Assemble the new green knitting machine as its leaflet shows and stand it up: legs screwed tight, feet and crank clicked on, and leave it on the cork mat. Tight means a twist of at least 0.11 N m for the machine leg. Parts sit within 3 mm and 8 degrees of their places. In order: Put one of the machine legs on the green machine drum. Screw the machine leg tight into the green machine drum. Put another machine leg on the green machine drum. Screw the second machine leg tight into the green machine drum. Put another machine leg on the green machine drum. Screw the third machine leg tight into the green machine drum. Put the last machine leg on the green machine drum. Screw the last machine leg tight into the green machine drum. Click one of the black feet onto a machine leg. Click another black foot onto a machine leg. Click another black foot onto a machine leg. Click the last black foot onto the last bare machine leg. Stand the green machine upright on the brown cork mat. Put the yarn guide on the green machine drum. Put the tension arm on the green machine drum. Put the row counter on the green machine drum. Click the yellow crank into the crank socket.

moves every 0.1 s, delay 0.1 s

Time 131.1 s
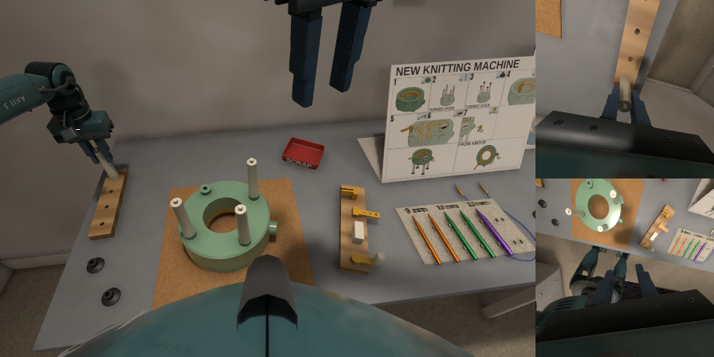C549 R513536310502600497583500556038e584489292 L394617369500600500402500480020e393550295 E500549

L500500500500500500491
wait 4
L504485499500498500500
L511472497500494500500
L526472491500484500500
L540481485499475500500
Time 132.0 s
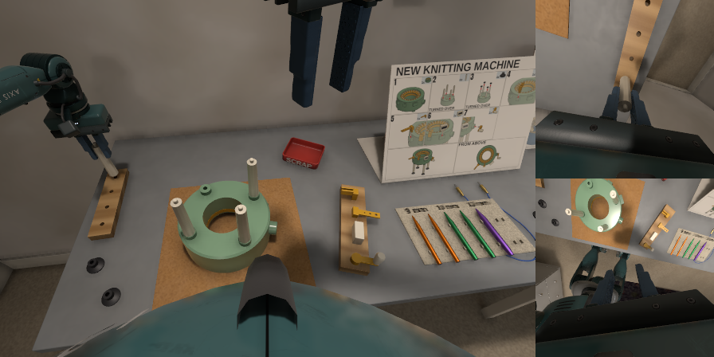C549 R513536310502600497583500556038e584489292 L396612369500600501403500477020e392547294 E500549

L548485483499470500500
L550485483500468500500e498492499
L550485483500469500500e501490502
L550486482500469500500e505493506
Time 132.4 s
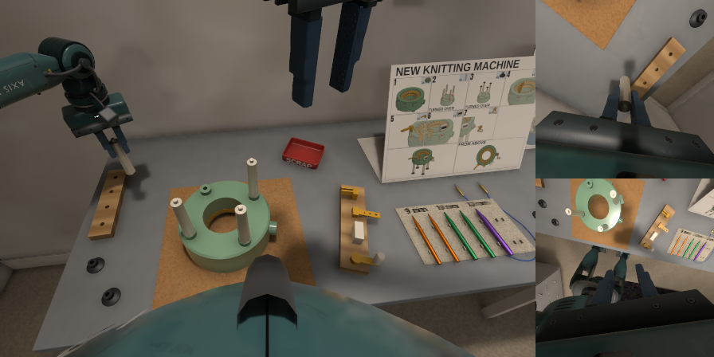C549 R513537310502600497583500556038e584489292 L415604362500600501420500440020e389544292 E500549

L551486482499468500500
L551485483500468500500
L550485483500469500500
L550485483500469500500
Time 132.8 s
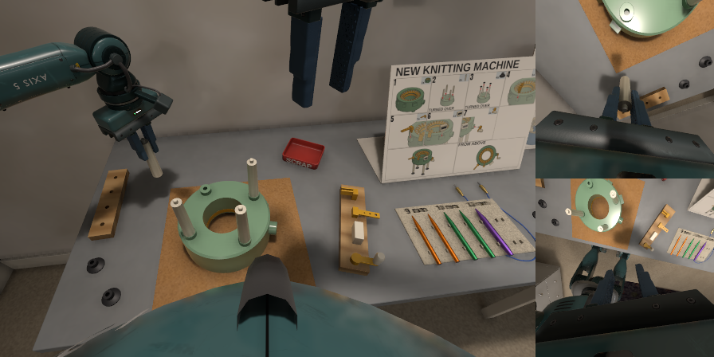C549 R513536310502600497583500556038e584489292 L436598355500600500455500411020e392541295 E500549

L549485483500468500500
L548487483500469501500
L536499487500477500500
L523511492500485500500
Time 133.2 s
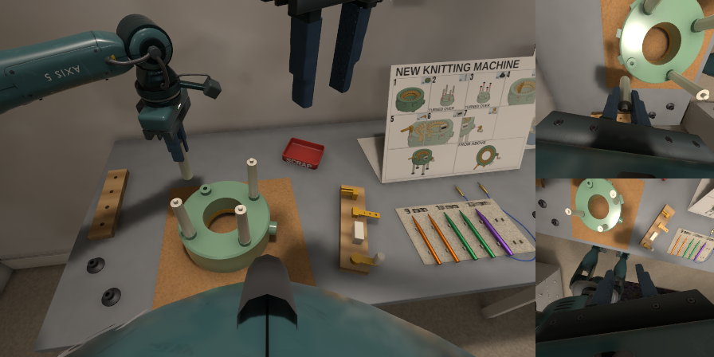C549 R513536310502600497583500556038e584489292 L457592348500600500499500400020e399540301 E500549

L510511497
L503504499500498500500
hold
hold
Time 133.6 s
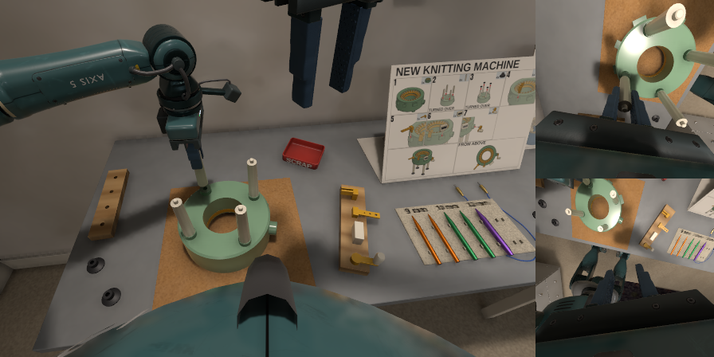C549 R513536310502600497583500556038e584489292 L463595346500600500512500401020e402541303 E500549

L500501500500500499500
L500502500
L500502500500500498500
L500502499
